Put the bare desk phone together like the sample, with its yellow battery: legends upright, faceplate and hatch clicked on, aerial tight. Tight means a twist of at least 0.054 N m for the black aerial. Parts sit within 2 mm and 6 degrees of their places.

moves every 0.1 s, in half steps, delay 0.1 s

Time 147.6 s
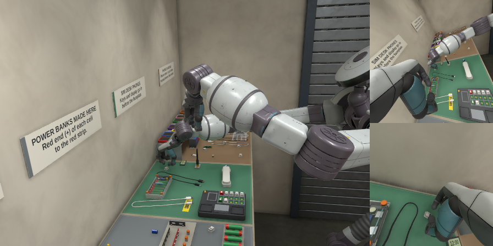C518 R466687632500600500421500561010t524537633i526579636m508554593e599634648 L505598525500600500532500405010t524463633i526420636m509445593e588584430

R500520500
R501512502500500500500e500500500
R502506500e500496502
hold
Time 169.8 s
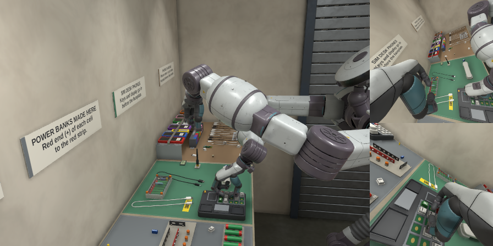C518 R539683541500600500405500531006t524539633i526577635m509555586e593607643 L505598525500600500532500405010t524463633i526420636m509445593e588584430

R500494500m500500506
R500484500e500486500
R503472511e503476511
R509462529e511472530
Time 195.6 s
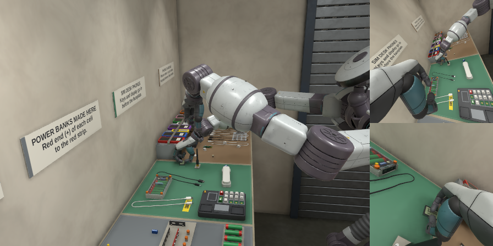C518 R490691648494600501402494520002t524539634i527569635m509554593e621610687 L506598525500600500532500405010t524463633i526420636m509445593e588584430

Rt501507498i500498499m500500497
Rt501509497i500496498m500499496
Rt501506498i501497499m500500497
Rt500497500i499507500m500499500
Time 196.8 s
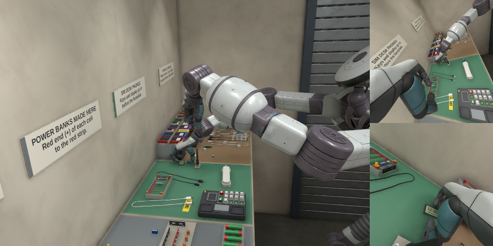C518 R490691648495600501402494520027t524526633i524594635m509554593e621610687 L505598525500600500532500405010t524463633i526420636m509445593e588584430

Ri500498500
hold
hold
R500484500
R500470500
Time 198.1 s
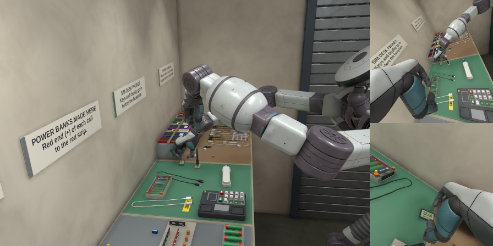C518 R490683649495600501402494520026t524526633i525591635m509554593e622607688 L505598525500600500532500405010t524463633i526420636m509445593e588584430

hold
hold
hold
hold
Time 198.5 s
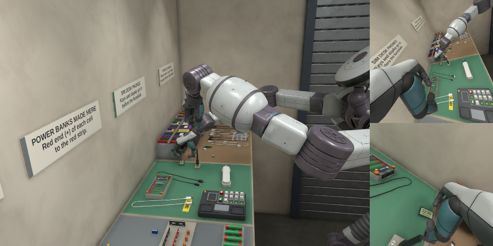C518 R491683650494600501402494520026t524526633i525591635m509554593e624607689 L506598525500600500532500405010t524463633i526420636m509445593e588584430

hold
R500500500500498498500
R498504500500496498500
R494506499500494500500
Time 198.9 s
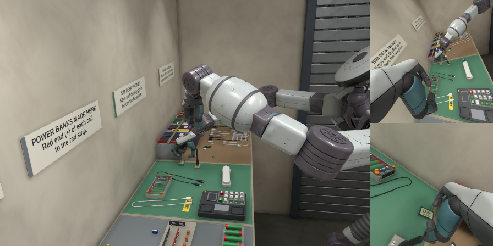C518 R491683650495600501402495519026t524526633i525591635m509554593e623607689 L506598525500600500532500405010t524463633i526420636m509445593e588584430

R492508498500492500500e493498494
R492508498500492500500
R492508498500494500500
R492508498500494500500
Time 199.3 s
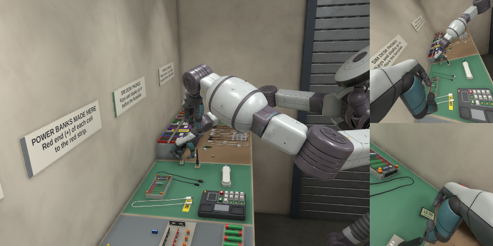C518 R490685649495600501401495514026t524526633i525591635m509554593e622607688 L505598525500600500532500405010t524463633i526420636m509445593e588584430

R492508498500492500500
R492508498500492500500
R492508498498494500500
R494510499
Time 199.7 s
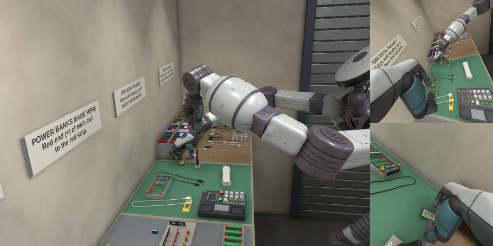C518 R488687649496600501400495508026t524526633i525591635m509554593e621609687 L505598525500600500532500405010t524463633i526420636m509445593e588584430

R498510500500498502500
R500510500
R502510500
R502512500
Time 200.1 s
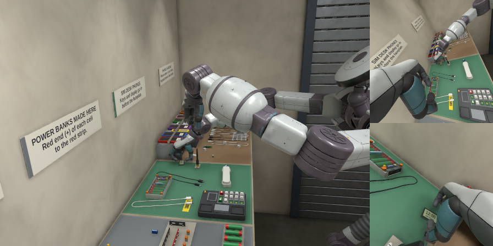C518 R487689649495600500400495507026t524526633i525591635m509554593e621610686 L505598525500600500532500405010t524463633i526420636m509445593e588584430

R500510500
hold
R500504500
hold
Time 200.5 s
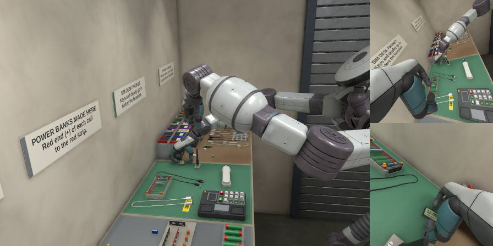C518 R487691648495600500400495507026t524526633i525591635m509554593e621611686 L505598525500600500532500405010t524463633i526420636m509445593e588584430

R500504500
R500504500
R500504500
R500504500
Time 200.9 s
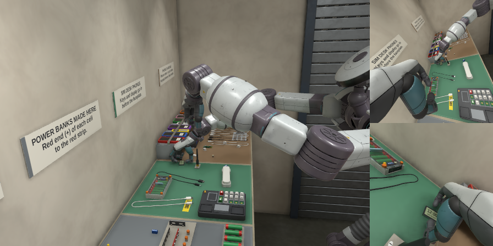C518 R487692649495600500400495507026t524526633i525591635m509554593e621612686 L505598525500600500532500405010t524463633i526420636m509445593e588584430

hold
R500504500
hold
R500504500
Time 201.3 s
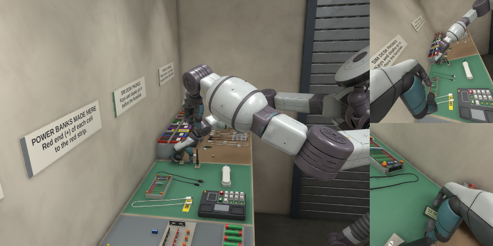C518 R487692649495600500400495507026t524526633i525591635m509554593e621612686 L505598525500600500532500405010t524463633i526420636m509445593e588584430

hold
R500504500
R500504500
R500500500
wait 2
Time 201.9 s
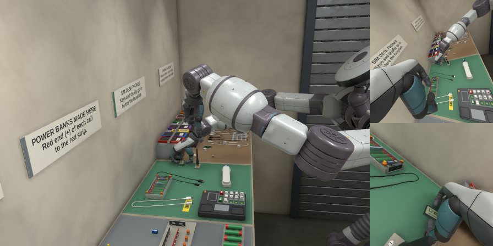C518 R487693649495600500400495507026t524526633i525591635m509554593e621612686 L506598525500600500532500405010t524463633i526420636m509445593e588584430

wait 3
R498496501
R498492501502502500500t500504500i500496500
R498494501t500505500i500495500
R500498500500500500500
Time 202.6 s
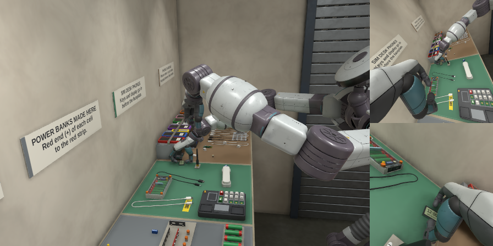C518 R487692649495600501400495507024t524527633i525589635m509554593e621612686 L505598525500600500532500405010t524463633i526420636m509445593e588584430

Rt500503500i500495500
Ri500495500
Rt500502500i501495500
Rt500502500i501495500
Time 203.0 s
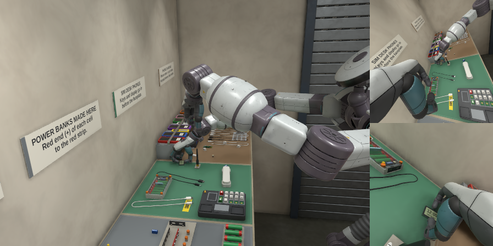C518 R487692649495600500400495507016t524532633i526583635m509554593e621612686 L505598525500600500532500405010t524463633i526420636m509445593e588584430

Rt500503500i501495500
Rt500503500i500495500
Rt500500499i500499499
R500502500t500502498i500497498m500500498
Rt501504498i501496497m500499496
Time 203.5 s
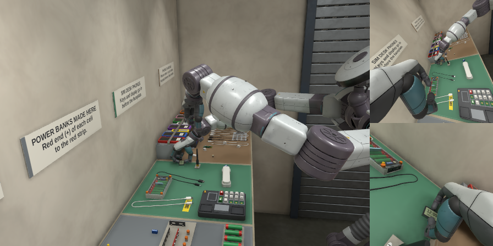C518 R487691649495600500400495507014t524533634i526579636m509554593e621612686 L506598525500600500532500405010t524463633i526420636m509445593e588584430

Rt501505499i501495498
Rm500500496
Rt500504498m500500496
Rm500500496
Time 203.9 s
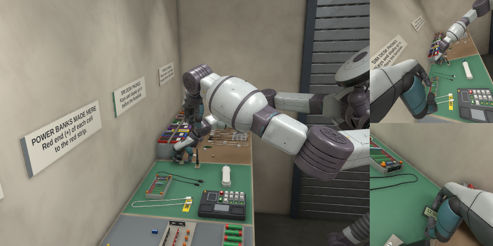C518 R487691649495600500400495507013t525533634i526580635m509553589e621612686 L506598525500600500532500405010t524463633i526420636m509445593e588584430

R500500500m500500496
R500490500
R500476500m500500496
R501456494
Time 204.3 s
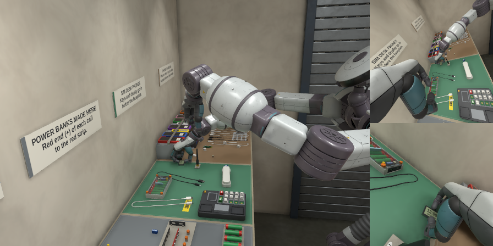C518 R487690649495600501400495507013t525534633i526580635m509554584e621611686 L505598525500600500532500405010t524463633i526420636m509445593e588584430

R504438484m500500497
R510412469m500501498e505454505
R515396456500502500500e503442503
R521398441m500502498e500444498
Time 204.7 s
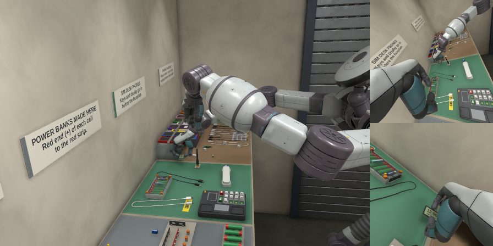C518 R489674644494600500400494507013t525534633i526580635m509554580e622602687 L505598525500600500532500405010t524463633i526420636m509445593e588584430

R526416428500502498500
R533458409500504498500
R537500392500504498500e481490479
R539522386500504498500e476496473
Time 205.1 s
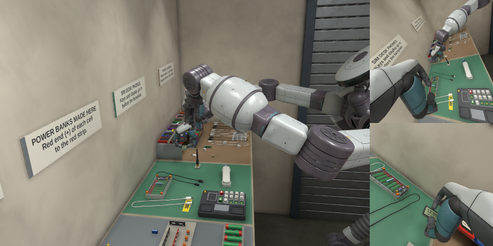C518 R494660630494600501401494510014t525534633i526580635m509556579e621596686 L506598525500600500532500405010t524463633i526420636m509445593e588584430

R541522386e471498468
R543524385500504500500e468500463
R542524387500504500500e465504458
R542522387500504498500e461506451
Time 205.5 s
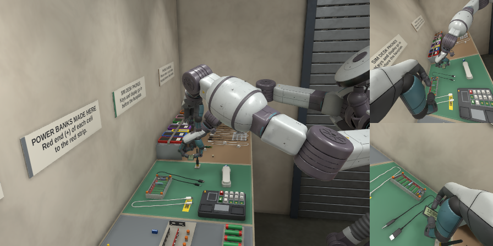C518 R504666602494600501401494513014t525534633i526580635m509556579e613596677 L505598525500600500532500405010t524463633i526420636m509445593e588584430

R541524386499504498500e461508449
R541524384e459510442
R541524386500504500500e458508436
R542526387e456512427
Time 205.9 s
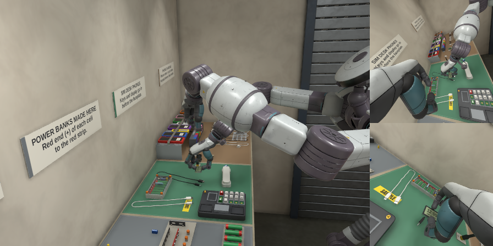C518 R511670580495600501401495515014t525534633i526580636m509556579e607597669 L505598525500600500532500405010t524463633i526420636m509445593e588584430

R542524389500504500500e459512426
R539524400e463516431
R531524415500502498500e469514435
R522518435500502498500
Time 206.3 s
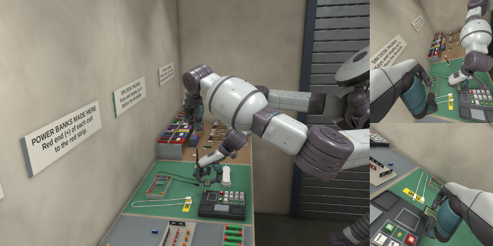C518 R520676556495600501402495518014t525534633i526580636m509556579e598600653 L506598525500600500532500405010t524463633i526420636m509445593e588584430

R515512456500502500500
R509508480
hold
R500498500
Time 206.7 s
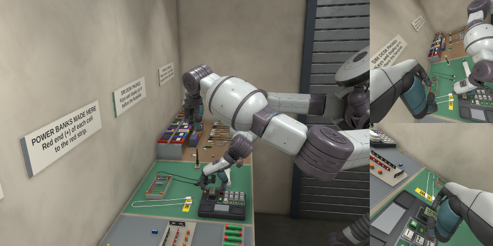C518 R523679545495600501402495520014t525534633i526580636m509556579e594603645 L505598525500600500532500405010t524463633i526420636m509445593e588584430

hold
R500502500
R499512498
R497522495
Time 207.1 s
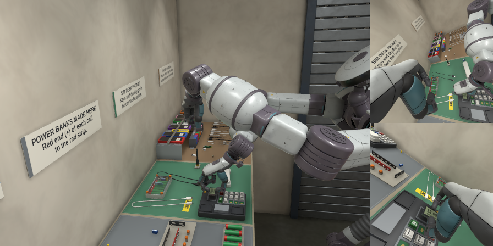C518 R523679545495600501402495520014t525534633i526580636m509556579e594603645 L506598525500600500532500405010t524463633i526420636m509445593e588584430

R499522496
R500518498
R500512500
R500508500
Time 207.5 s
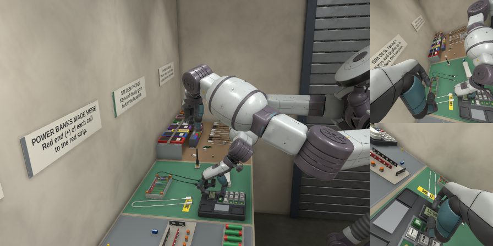C518 R523684545496600501402495520014t525534633i526580636m509556579e594606644 L505598525500600500532500405010t524463633i526420636m509445593e588584430

R500504500
hold
hold
Rt499502499i501495498
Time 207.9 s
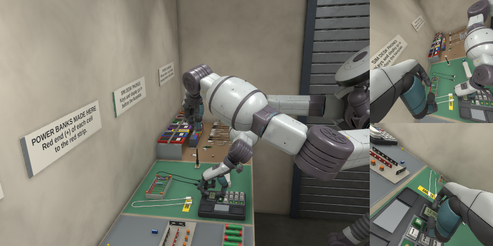C518 R523684545495600501402495520014t525534633i526580636m509556579e594606644 L505598525500600500532500405010t524463633i526420636m509445593e588584430

Rt499501499i500498499
Rt500499500i500501500
hold
Rt500498500i500502500
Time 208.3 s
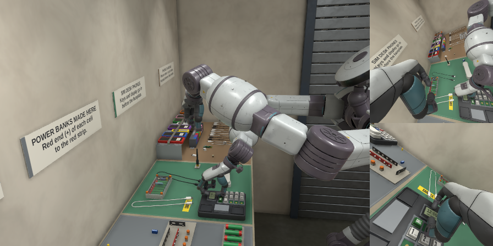C518 R523684545495600501402495520015t524533633i526581635m509556579e594606644 L505598525500600500532500405010t524463633i526420636m509445593e588584430

Rt500497500i499504500m500499504
Rt500493502i499507500m500499507
Rt500490501i499508499m500498509
Rt500490501m500499509
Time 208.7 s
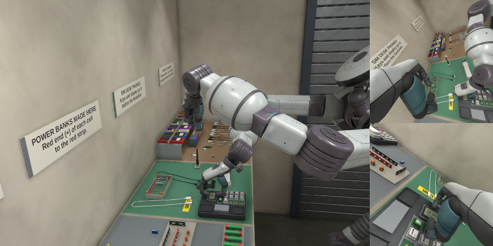C518 R523684545496600501402495520023t524528634i525587635m509554585e594606644 L505598525500600500532500405010t524463633i526420636m509445593e588584430

Rt500493499m500500507
Ri500501500
Rt500498499
Rm500500501
R500492500t500500499e500488500
